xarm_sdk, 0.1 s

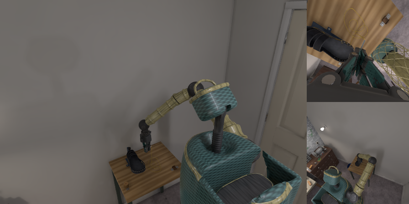R 703 99 253, -10 0 -100, -92 -38 9, 1. Camera -470 522 1313, 82 -35 -45, -42 -91 -5
arm.set_servo_cartesian([702.9, 99.1, 253.5, 174.8, 1.9, -67.6])
arm.set_gripper_position(9)

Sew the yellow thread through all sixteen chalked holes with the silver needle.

arm.set_servo_cartesian([709.8, 114.1, 204.5, 178.0, -2.9, -81.1])
arm.set_gripper_position(0)
